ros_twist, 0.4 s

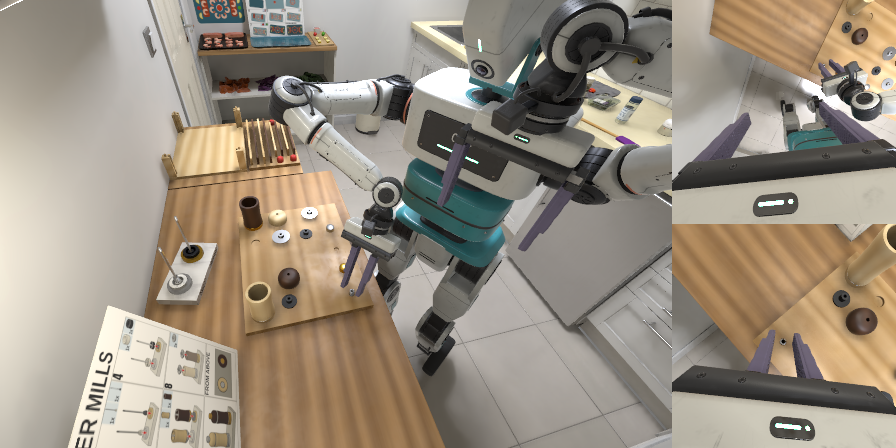R 413 -48 55, 43 7 -90, 16 -99 0, 33. L 346 139 382, 0 0 -100, 0 -100 0, 128. Base. Camera 774 202 719, -53 -46 -71, -69 73 4

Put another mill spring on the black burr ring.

right_twist: {linear: {x: -0.001, y: -0.001, z: -0.044}, angular: {x: 0.00, y: 0.00, z: 0.00}}
right_gripper: {position: 0.033}
left_twist: {linear: {x: 0.000, y: 0.000, z: 0.000}, angular: {x: 0.00, y: 0.00, z: 0.00}}
left_gripper: {position: 0.128}
cmd_vel: {linear: {x: 0.000, y: 0.000}, angular: {z: 0.000}}
